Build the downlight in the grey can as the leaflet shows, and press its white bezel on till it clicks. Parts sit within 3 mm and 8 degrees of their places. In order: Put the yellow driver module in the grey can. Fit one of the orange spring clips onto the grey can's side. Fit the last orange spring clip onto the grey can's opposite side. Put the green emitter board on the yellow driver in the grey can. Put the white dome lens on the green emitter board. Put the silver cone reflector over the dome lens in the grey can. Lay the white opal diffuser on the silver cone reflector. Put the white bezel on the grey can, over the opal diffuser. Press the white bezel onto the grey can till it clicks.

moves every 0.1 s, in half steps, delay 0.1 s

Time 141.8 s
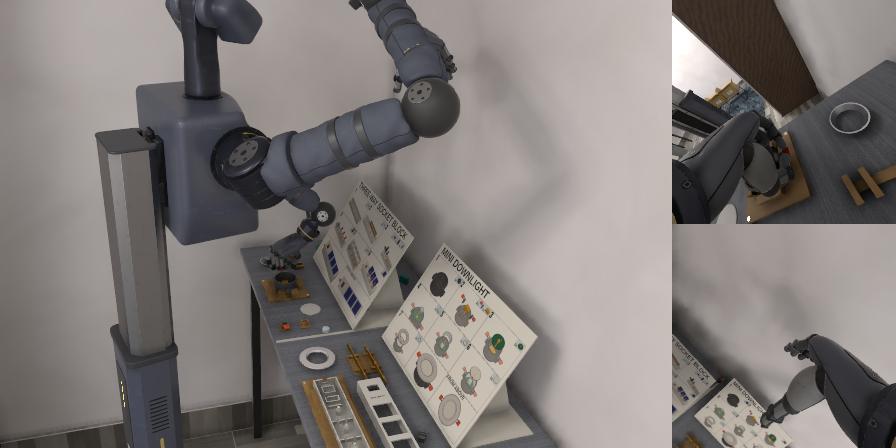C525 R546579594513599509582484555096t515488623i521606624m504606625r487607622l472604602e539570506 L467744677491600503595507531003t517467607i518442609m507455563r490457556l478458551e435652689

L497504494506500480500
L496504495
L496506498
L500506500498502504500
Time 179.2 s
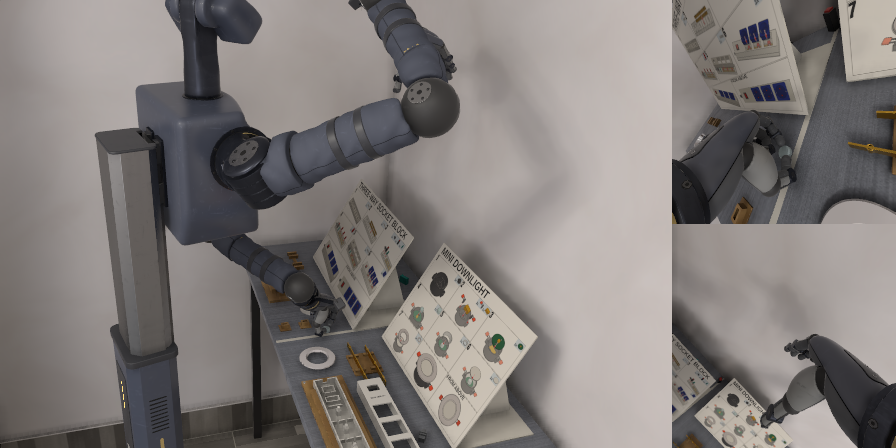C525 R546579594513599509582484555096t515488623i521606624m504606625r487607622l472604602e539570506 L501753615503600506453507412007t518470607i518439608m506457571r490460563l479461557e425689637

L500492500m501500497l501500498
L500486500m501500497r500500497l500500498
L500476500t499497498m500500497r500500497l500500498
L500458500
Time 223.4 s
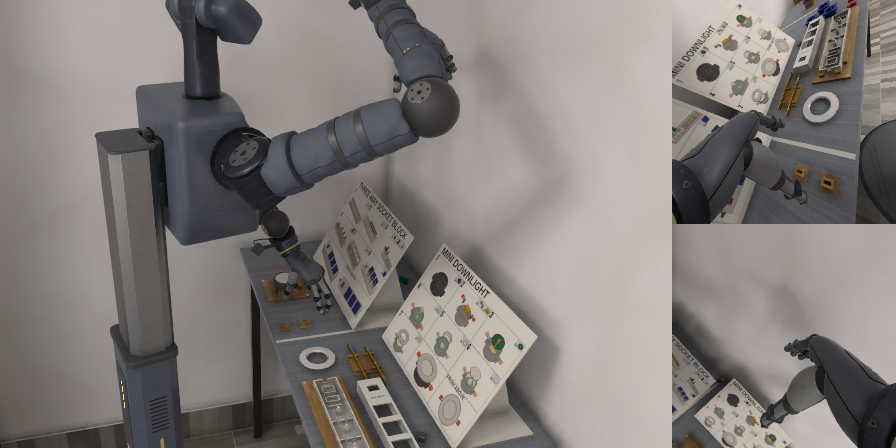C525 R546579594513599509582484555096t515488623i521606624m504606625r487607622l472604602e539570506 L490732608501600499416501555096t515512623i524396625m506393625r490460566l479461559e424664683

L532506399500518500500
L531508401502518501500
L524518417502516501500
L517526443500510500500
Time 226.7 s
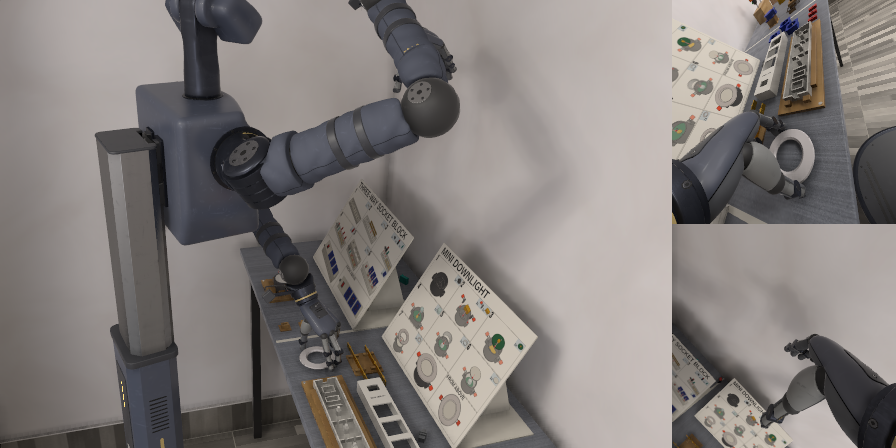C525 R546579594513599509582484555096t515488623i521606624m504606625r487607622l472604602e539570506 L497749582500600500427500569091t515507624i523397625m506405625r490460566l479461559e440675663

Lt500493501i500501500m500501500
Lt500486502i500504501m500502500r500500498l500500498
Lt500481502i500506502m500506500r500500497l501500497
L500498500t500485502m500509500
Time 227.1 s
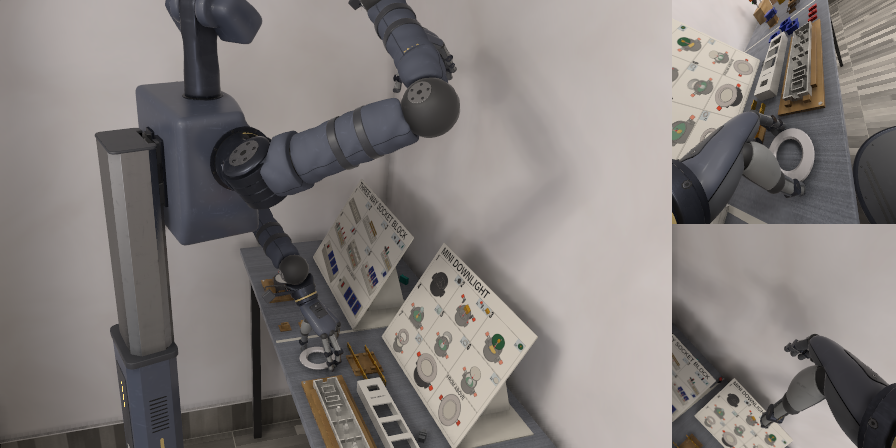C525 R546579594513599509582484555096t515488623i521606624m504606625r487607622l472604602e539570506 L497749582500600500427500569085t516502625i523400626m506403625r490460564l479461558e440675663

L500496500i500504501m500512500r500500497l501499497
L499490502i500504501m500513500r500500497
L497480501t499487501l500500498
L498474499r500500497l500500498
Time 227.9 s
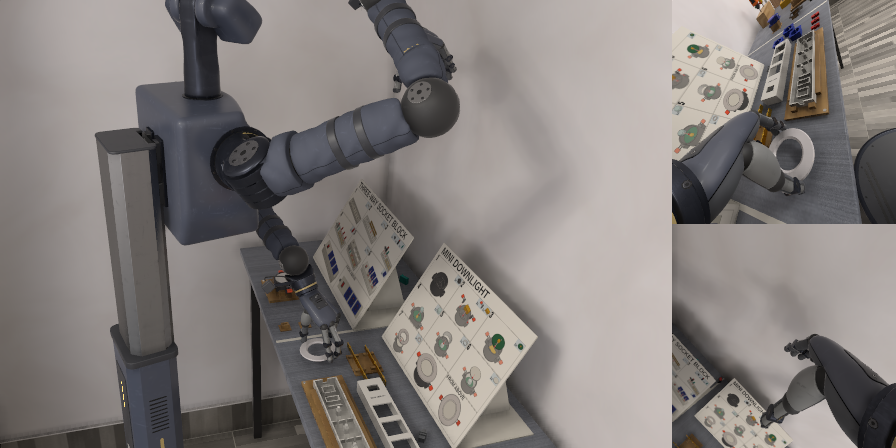C525 R546579594513599509582484555096t515488623i521606624m504606625r487607622l472604602e539570506 L497742582500600500427500569084t515502625i524402627m506404625r490459558l478459552e440673666

Lr500499498l500499499
hold
hold
L496478507500496500500r500498499l500500499
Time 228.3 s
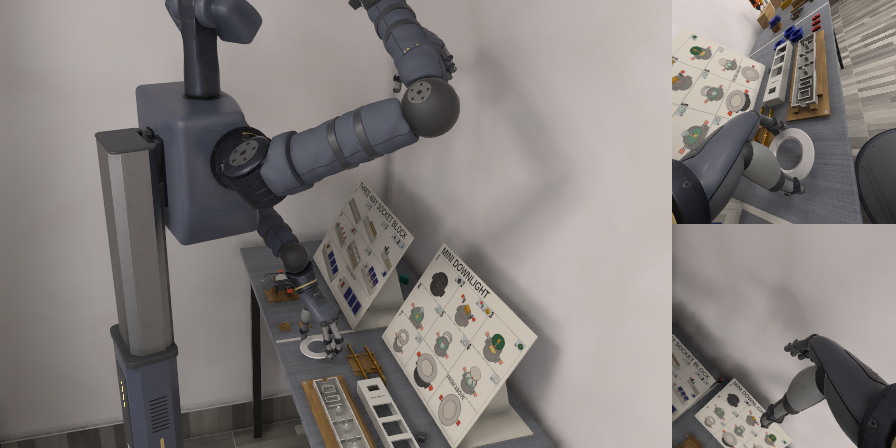C525 R546579594513599509582484555096t515488623i521606624m504606625r487607622l472604602e539570506 L497741582500600500427500569084t515502625i524402627m506404625r490458556l478458551e440673666

L492456519500488500500
L481454551499468502500
L466468584499448502500e408502537
L459480603498436499500e388500535
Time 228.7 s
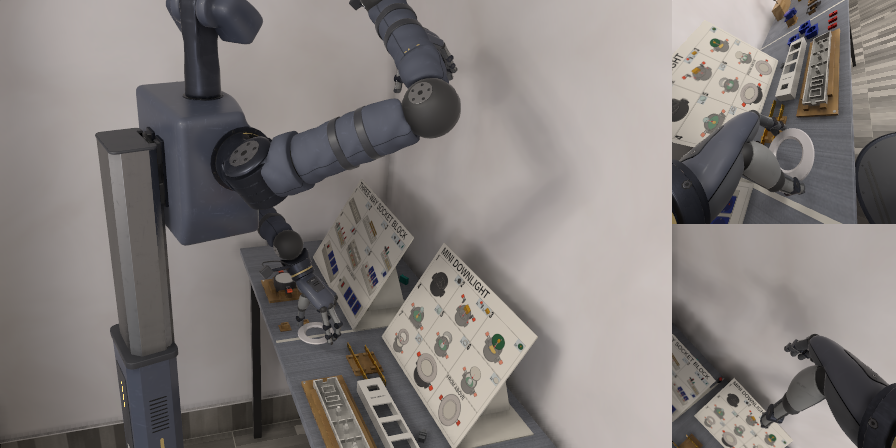C525 R546580594513599509582484555096t515488623i521606624m504606625r487607622l472604602e539570506 L493733592499600499414500551084t515502625i524402627m506404625r490456555l478458551e429672672

L458488607498434499500
L458492607498432499500
L459494605500432500500
L460496604500432500500e416482512
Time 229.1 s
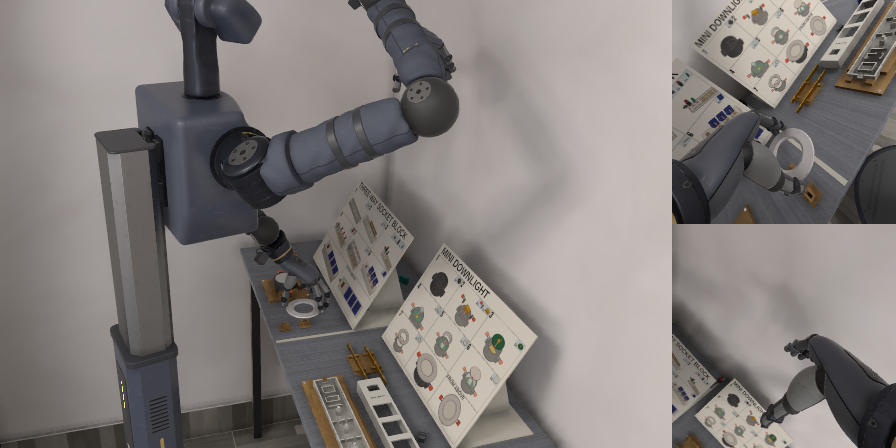C525 R546579594513599509582484555096t515488623i521606624m504606625r487607622l472604602e539570506 L485730615501600498400501504084t515502625i524402627m506404625r490456555l478458551e406671677

L459498605500432500500
L460498608500432500500
L458498607500434500500
L459496605501434498500e451474510
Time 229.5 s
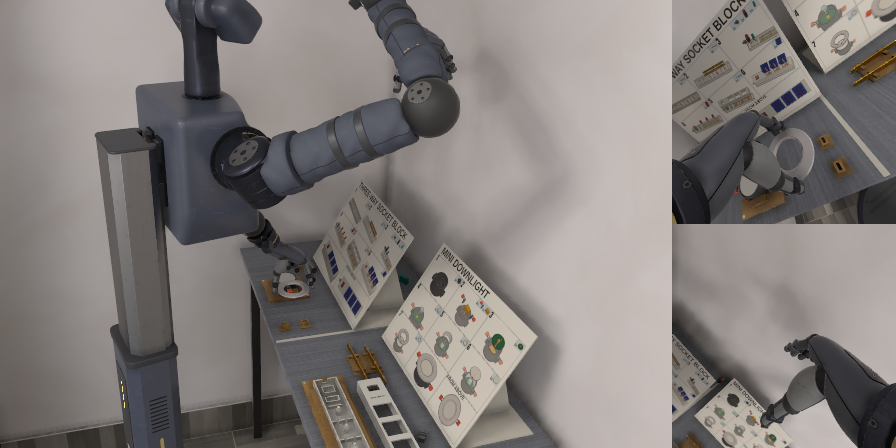C525 R546579594513599509582484555096t515488623i521606624m504606625r487607622l472604602e539570506 L476730637502600498410501457084t515502625i524402627m506404625r490456555l478458551e391666679

L459498605501432498500e460474510
L459498605501432498500e468476510
L461498602500436500500
L468498585500446500500
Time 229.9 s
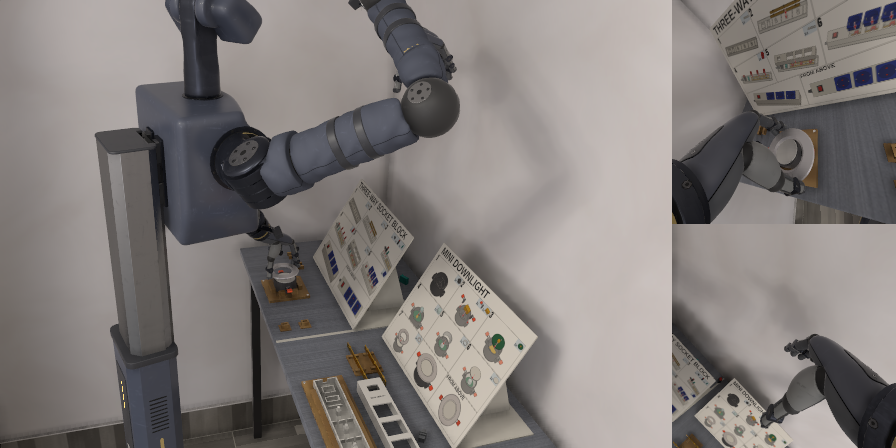C525 R546579594513599509582484555096t515488623i521606624m504606625r487607622l472604602e539570506 L469729657505600499436502423084t515502625i524402627m506404625r490456555l478458551e385661681

L474498565500458500500
L484498539500474500500
L491500520502486501500
hold
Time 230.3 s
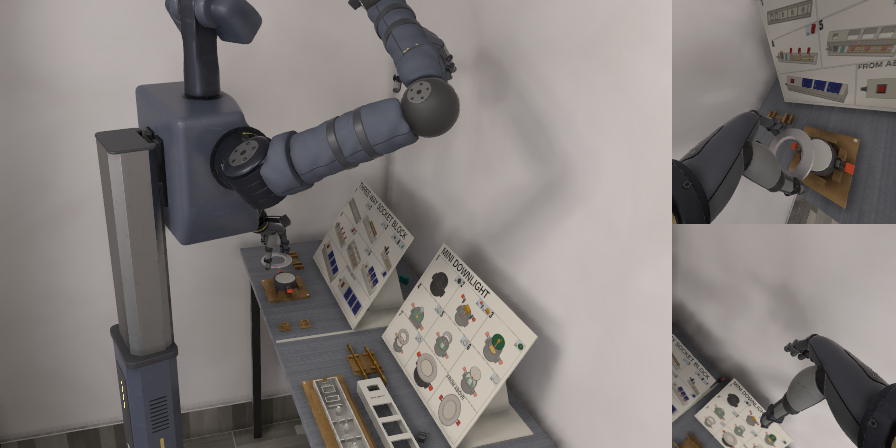C525 R546579594513599509582484555096t515488623i521606624m504606625r487607622l472604602e539570506 L464728669505600500459502409084t515502625i524402627m506404625r490456555l478458551e382658682

hold
hold
hold
hold
L511506492499500497500
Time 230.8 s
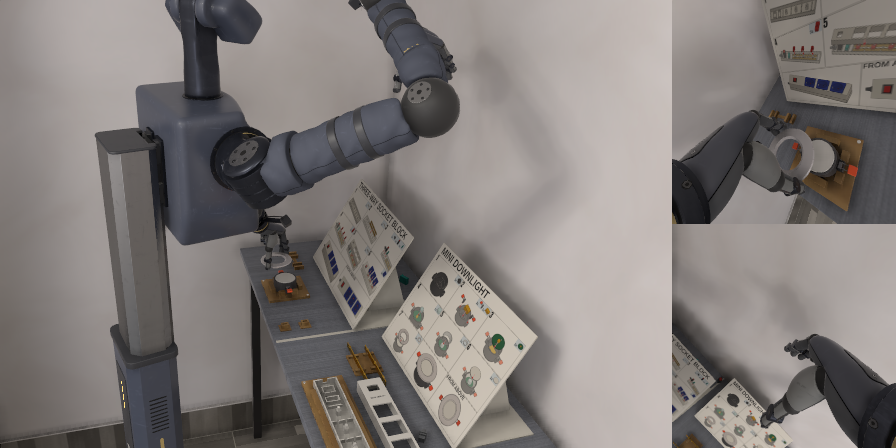C525 R546579594513599509582484555096t515488623i521606624m504606625r487607622l472604602e539570506 L464729669505600501460502408084t515502625i524402627m506404625r490456555l478458551e382659682

L523514483
L527518478499500497500
L525520479499500497500
L517528484499500497500
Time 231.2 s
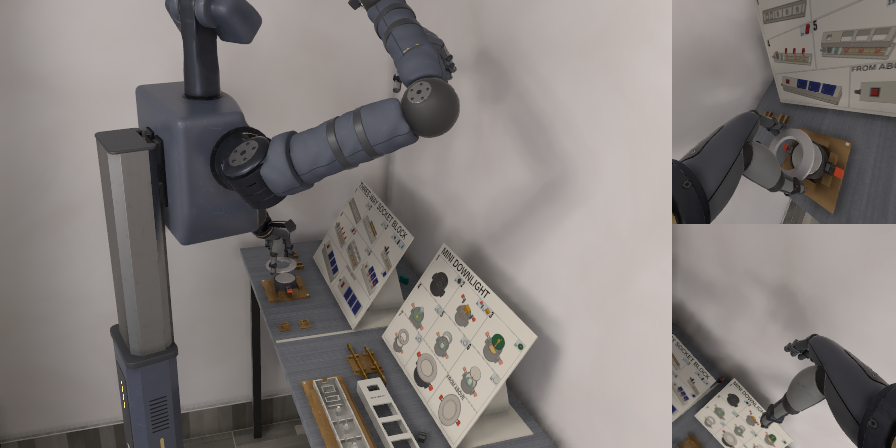C525 R546579594513599509582484555096t515488623i521606624m504606625r487607622l472604602e539570506 L468731666507600500460503408084t515502625i524402627m506404625r490456555l478458551e385663679

L509532491e512514491
L504528497
L503518499
L501512498
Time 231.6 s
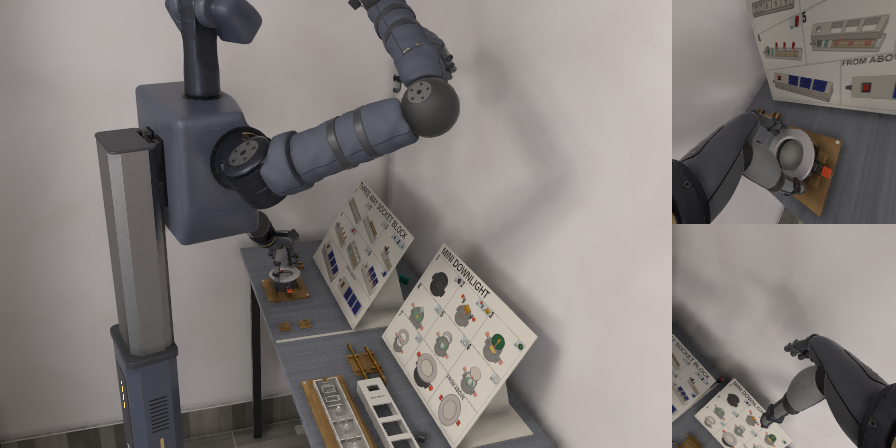C525 R546579594513599509582484555096t515488623i521606624m504606625r487607622l472604602e539570506 L470738664507600500461503408084t515502625i524402627m506404625r490456555l478458551e387667676

L503506499501500503500
L503504499503500506500
L503506499502500508500
L501506498502500505500
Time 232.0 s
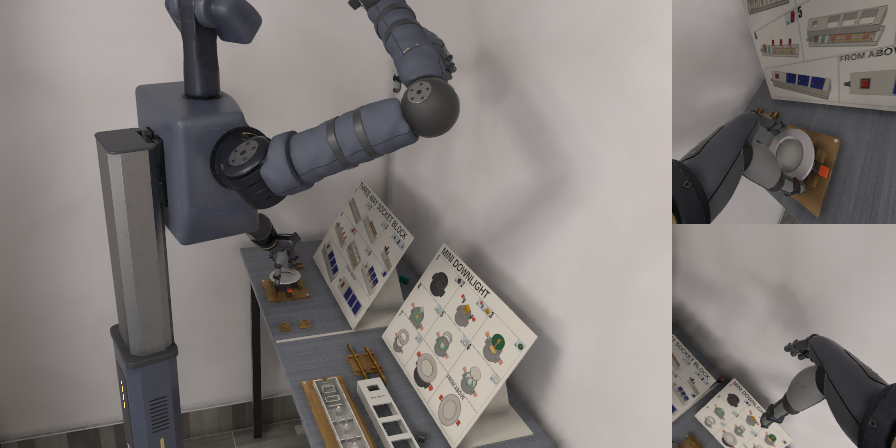C525 R546579594513599509582484555096t515488623i521606624m504606625r487607622l472604602e539570506 L471739664504600501460502408084t515502625i524402627m506404625r490456555l478458551e389668675

L500502500
L500500500
hold
Lt500490501i499501500m501509500
Lt500497500i500501500m500503500
Lt500501500i500499500m500499500
Lt500502500i500498499m500498500
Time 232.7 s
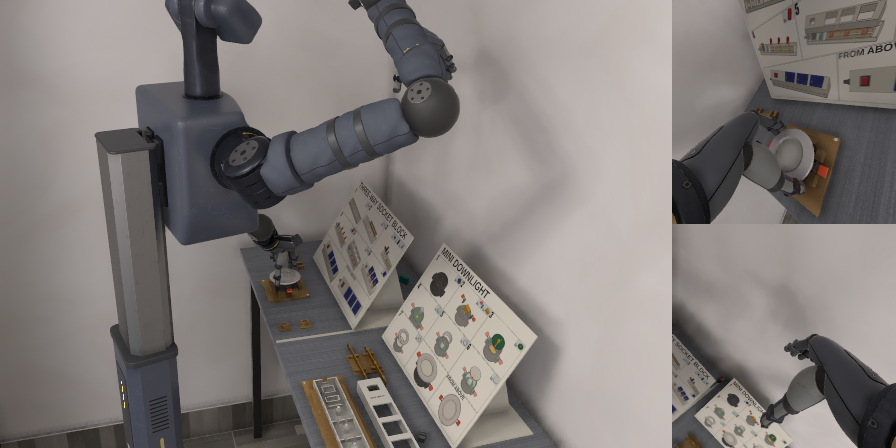C525 R546579594513599509582484555096t515488623i521606624m504606625r487607622l472604602e539570506 L471739664503600501460502408086t515503624i523402627m506403625r490456555l478458551e389669675

Lt500503500m500497500
Li500499500
Lt500502500i500498500m500496500r500501501l500500501
Lt500502500m500496500r500502504l500501503
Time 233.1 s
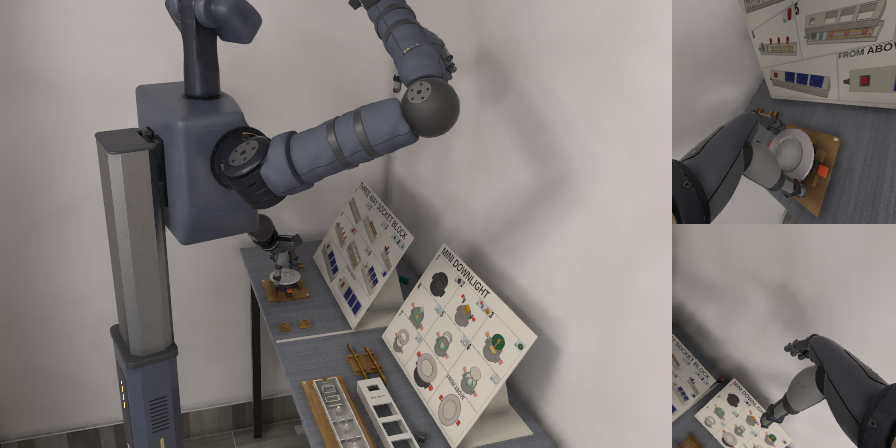C525 R546579594513599509582484555096t515488623i521606624m504606625r487607622l472604602e539570506 L471739664503600501460502408092t515507624i523399626m506400625r490457556l478458551e390669675

Lt500502500i500499500l501503504
Lt500502500i500499500r500502506l501501504
Li500498500r500501504
L500496500l500500502
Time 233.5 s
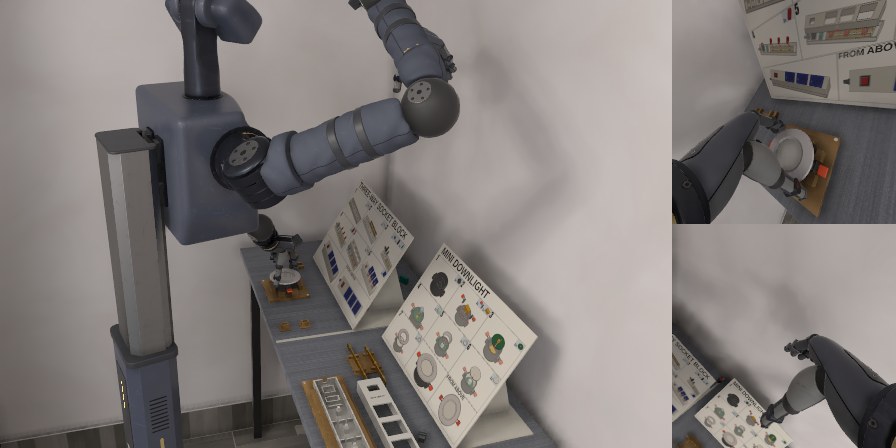C525 R546579594513599509582484555096t515488623i521606624m504606625r487607622l472604602e539570506 L471739664503600501460502408096t515509624i523398626m506397625r490459562l478460555e389669675

L500492500r500500502l500500502
L500488500499500502500r500500502
L500484500497500505500l500500502
L499486502r500500502
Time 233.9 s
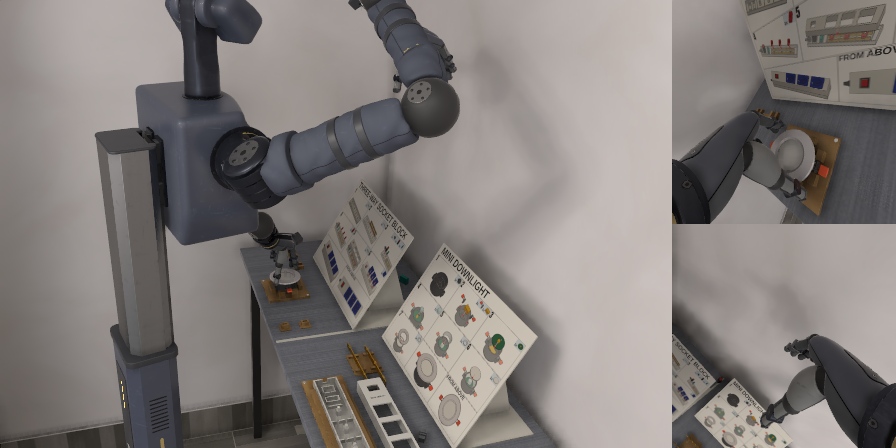C525 R546579594513599509582484555096t515488623i521606624m504606625r487607622l472604602e539570506 L471738664502600501460501408096t515509624i523399626m506397625r490459564l478460557e389668675

L502492501
L500496500l501500501
L500498500
hold
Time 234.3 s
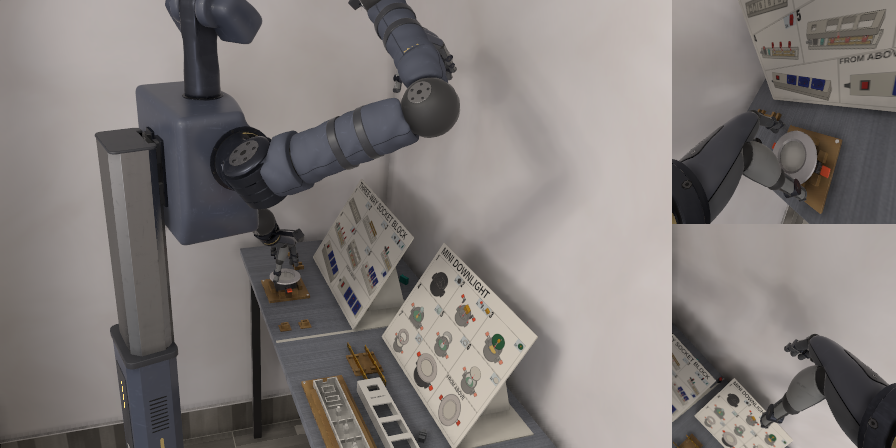C525 R546579594513599509582484555096t515488623i521606624m504606625r487607622l472604602e539570506 L471736664501600500460500408096t515509624i523399626m506397625r490459566l479460559e390668676

hold
Lt500491501i500505500m500508500
Lt500487501i500509500m500512500
Lt500488500m500512500
Lt500492499m500512500
Lt500497500i501506499m500505500
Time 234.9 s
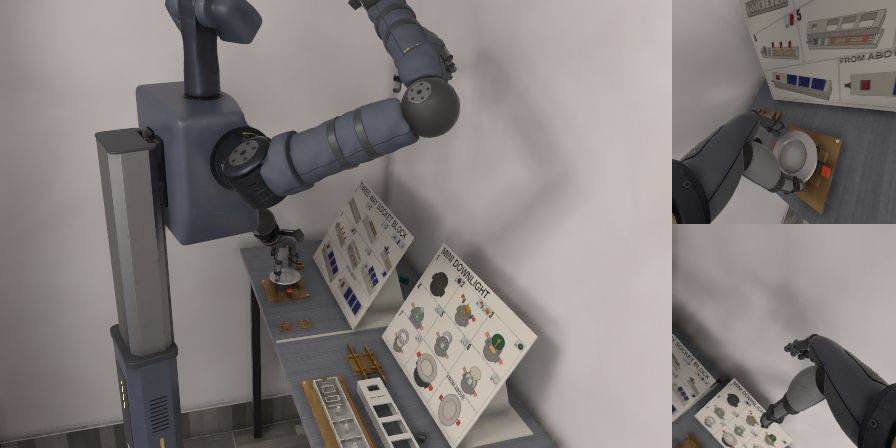C525 R546579594513599509582484555096t515488623i521606624m504606625r487607622l472604602e539570506 L471736664501600500460500408072t515496625i523408626m506409625r490459566l479460559e390668676

Lt500496500i500508499m500505500
Lt500495500i500499500m500501500
Lt500499500i500501500m500502500
Lt500499500i500503500m500502500
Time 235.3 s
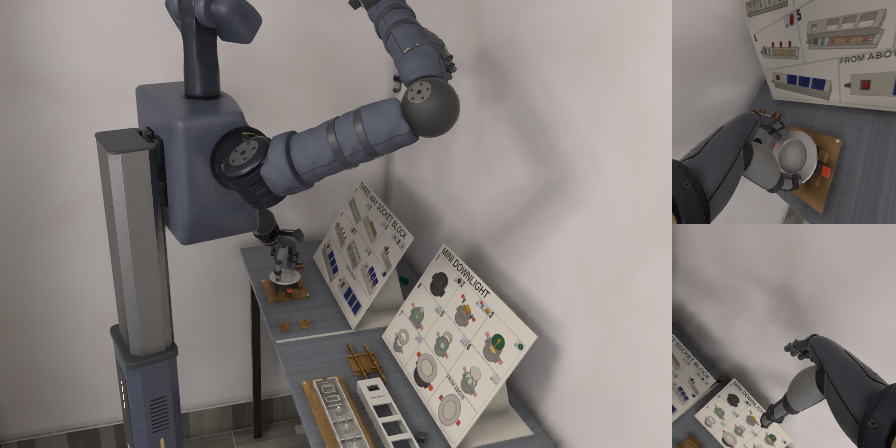C525 R546579594513599509582484555096t515488623i521606624m504606625r487607622l472604602e539570506 L471736664501600500460500408063t515491625i524411626m506415625r490459566l479460559e390668676

Lt501494500i500508500m500505500r500500498l500500499
Lt500501500i500499500m501500500r500500501l500500501
Lt500501500i500499500r500500501
hold
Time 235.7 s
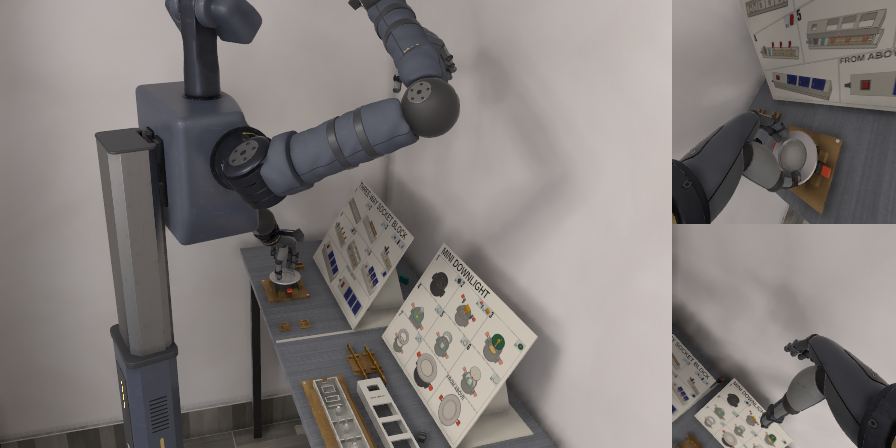C525 R546579594513599509582484555096t515488623i521606624m504606625r487607622l472604602e539570506 L471736664501600500460500408060t515490625i524415626m507417625r490460566l479461560e390668676

Lm500499500
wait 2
L500506500499500502500
L499510502
L499512502
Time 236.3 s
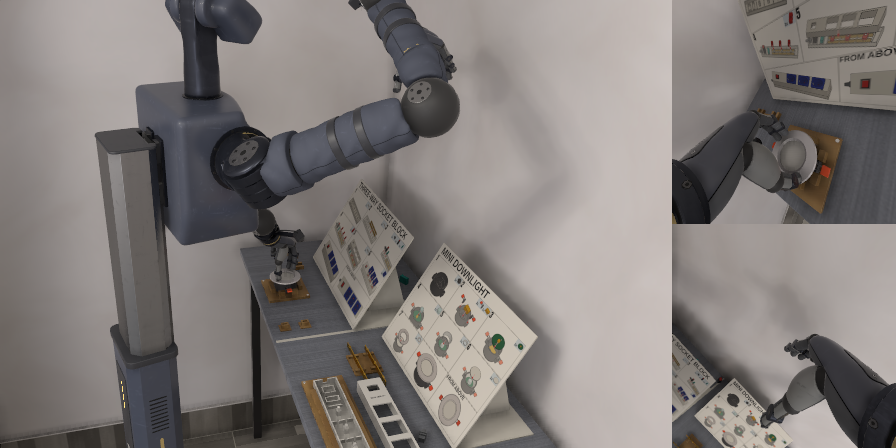C525 R546579594513599509582484555096t515488623i521606624m504606625r487607622l472604602e539570506 L471737664500600500460500408060t515491625i524415626m507416625r490459566l479460560e390668676

L500514500
L498518499
L498524499
L498528499t501499500m500498501
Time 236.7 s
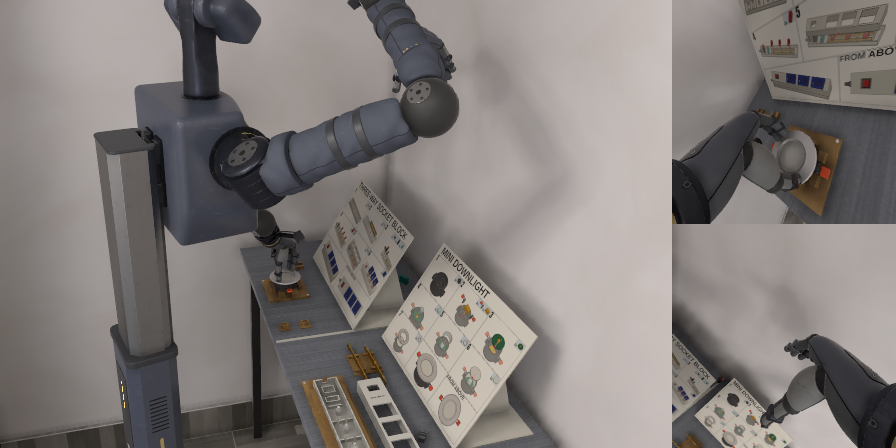C525 R545579594513599509582484555096t515488623i521606624m504606625r487607622l472604602e539570506 L471737665501600500460500408060t514492624i523416625m506417625r490459566l479460560e390668675

L498534499t501498500
L496534498i501500500
L496536498t502497500m501497501
L496538498m501497501
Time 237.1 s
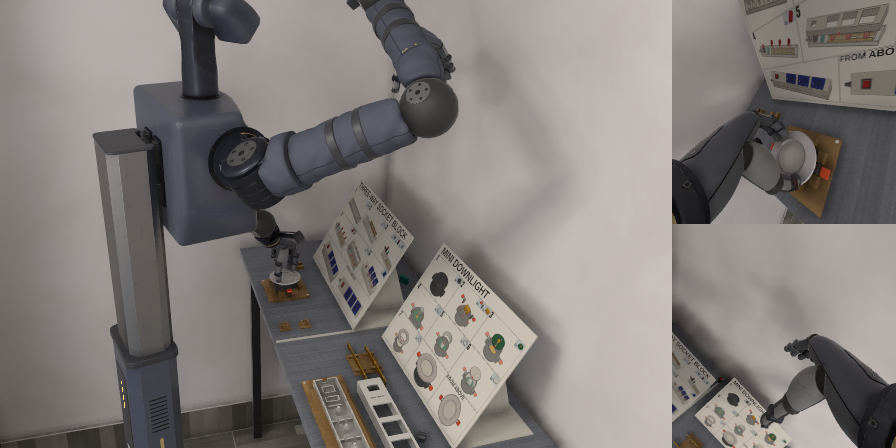C525 R545579593513599509582484555096t515488623i521606624m504606625r487607622l472604602e539570506 L471738665501600500461501408061t514493624i523416625m506417624r490459566l479460560e390668675

Lt503496501i502499500m501496502
hold
L496534498
L496522498t504495501m501495502
L496508498
L498496499e502496505
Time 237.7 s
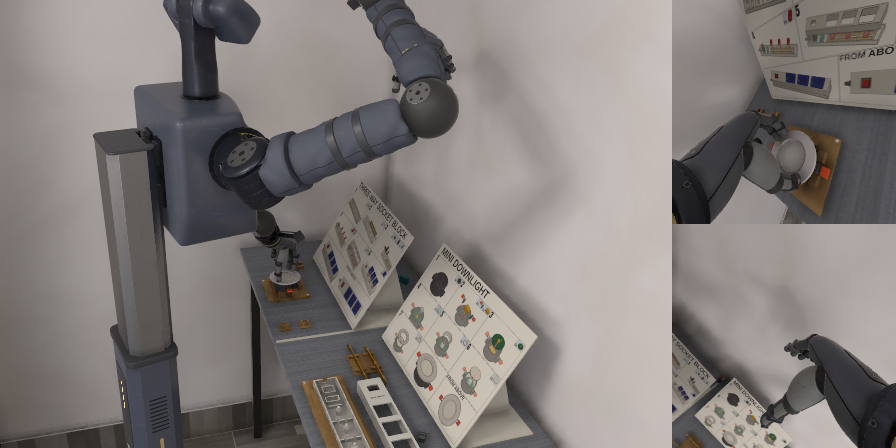C525 R546579594513599509582484555096t515488623i521606624m504606625r487607622l472604602e539570506 L471737664500600500460500408060t515490625i525415625m507415625r490459566l479460560e390669675

L500486500m500496502
L500484500t500499500i499500500
Lt498502499m500502499
Lt498503500m500504499
